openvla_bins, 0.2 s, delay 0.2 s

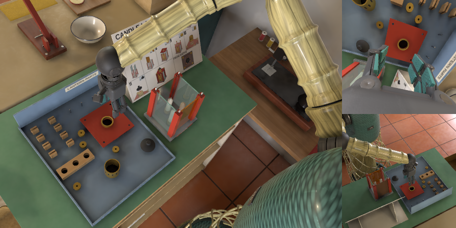R -207 -33 1047, -15 51 85, -68 -68 29, 63. Base. Camera 1056, 17 -51 -85

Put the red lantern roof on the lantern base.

122 138 145 128 128 128 144 128 128 128
